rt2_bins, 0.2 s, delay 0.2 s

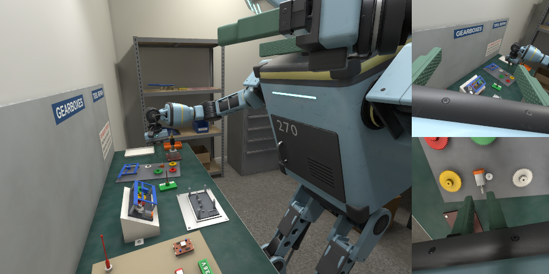R 482 -519 71, -11 1 -99, 99 -9 -11, 20. L 403 202 499, 56 -83 -7, -83 -55 -6, 110. Base. Camera 560 470 460, -30 -91 -30, -95 32 -2

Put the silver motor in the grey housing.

0 128 128 128 128 128 128 210 128 128 128 128 128 128 0 128 128 128
